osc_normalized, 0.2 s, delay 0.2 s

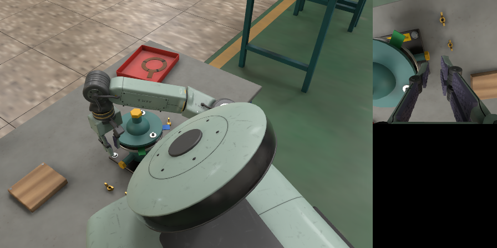R 611 28 180, 0 -1 -100, -23 97 -1, 21. Base. Camera -135 164 1004, 62 -34 -71, -48 -88 0

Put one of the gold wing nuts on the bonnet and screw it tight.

[-0.056, 0.094, -0.275, -0.003, 0.009, 0.142, 0.65, 0.000, 0.000, 0.000]
